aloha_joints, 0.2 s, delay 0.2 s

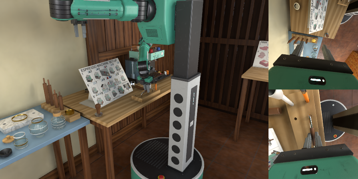R joints 51 0 -125 106 -131 87 34, 185 7 62, 0 -26 -97, -100 0 0, 13. L joints 96 74 -86 124 97 -97 -39, 454 361 488, 1 0 -100, -100 -1 -1, 64. Torso joints 814. Base. Camera -695 1198 628, 60 -71 -35, -77 -64 -2
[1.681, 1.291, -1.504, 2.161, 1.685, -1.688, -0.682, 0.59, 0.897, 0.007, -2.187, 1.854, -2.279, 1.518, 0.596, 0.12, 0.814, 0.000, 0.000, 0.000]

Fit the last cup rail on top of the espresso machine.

[1.681, 1.290, -1.505, 2.161, 1.685, -1.688, -0.681, 0.59, 0.977, 0.031, -2.118, 2.008, -2.205, 1.612, 0.638, 0.00, 0.814, 0.000, 0.000, 0.000]
